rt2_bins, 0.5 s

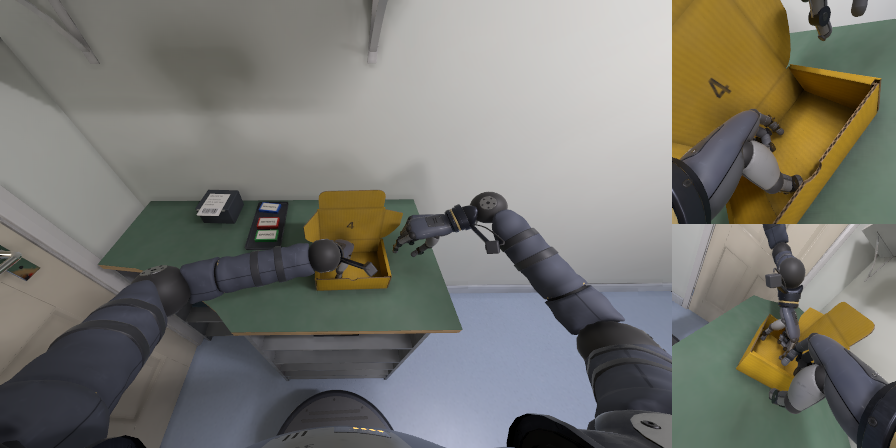R 488 -211 955, 2 31 -95, 3 95 31, 27, tips 15 18 124, 15 75 125, 7 44 68, -10 41 60, -22 39 54. L 500 -43 866, 0 -1 -100, -92 39 -1, 48, tips 15 -3 124, 15 -90 125, 6 -43 73, -9 -41 65, -21 -39 58. Base. Head -2 47. Camera 126 -2 1462, 68 -3 -73, -4 -100 0

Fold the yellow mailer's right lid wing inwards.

0 193 91 127 198 125 112 174 128 127 128 128 129 128 128 127 131 128 128 130 129 127 130 128 128 128 128 128 128 131 128 128 128 128 128 128 128 128 128 128 128 128 128 128 128 128 128 128 128 128
